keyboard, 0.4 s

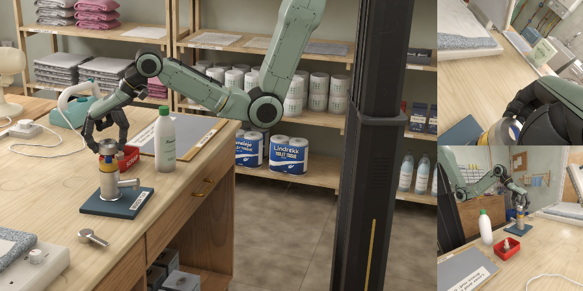R -302 674 1561, 1 100 1, -100 1 -5, 47, tips 19 21 149, 31 87 150, 7 87 149, -14 52 67. Camera 850, 0 40 92, 100 -1 0

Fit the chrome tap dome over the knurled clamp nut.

> a1 f34 i1 x14
